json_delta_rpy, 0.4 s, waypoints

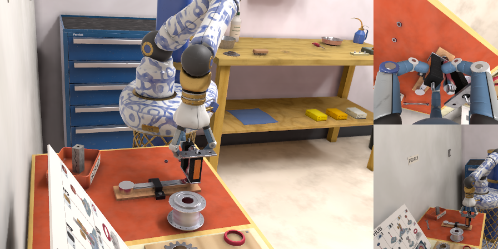R 489 215 77, 1 0 -100, 85 52 1, 24, tips 0 -22 129, 17 10 129, -16 10 129. Base. Camera 1398 366 555, -91 -16 -39, -21 97 9

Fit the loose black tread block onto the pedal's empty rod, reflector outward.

{"arm": {"position": {"x": 0.1, "y": 0.2, "z": 0.1}, "rotation": {"roll": -0.1, "pitch": 0.2, "yaw": 0.0}, "grip": 0.20, "thumb": {"thumb_x": 0.0, "thumb_y": -3.5, "thumb_z": 0.5}, "index": {"index_x": 1.3, "index_y": 0.6, "index_z": 0.7}, "middle": {"middle_x": -1.3, "middle_y": 0.6, "middle_z": 0.6}}, "base": {"forward": -0.1, "left": 0.0, "turn_left": 0.0}}
